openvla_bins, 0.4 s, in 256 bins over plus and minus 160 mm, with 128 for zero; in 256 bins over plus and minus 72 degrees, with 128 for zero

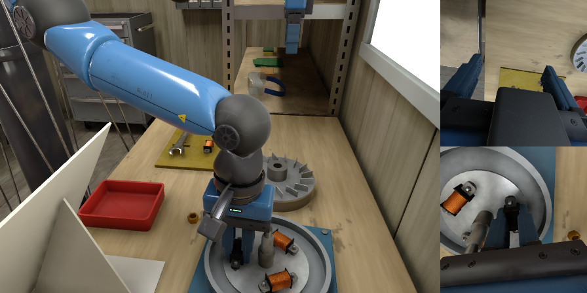R 29 166 471, 2 86 50, -97 -10 22, 18. L 195 -281 809, 2 86 50, -16 50 -85, 94. Base. Camera 424, -2 -86 -50

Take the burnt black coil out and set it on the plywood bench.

119 97 134 128 128 128 1 128 128 128 128 128 128 255 128 128 128
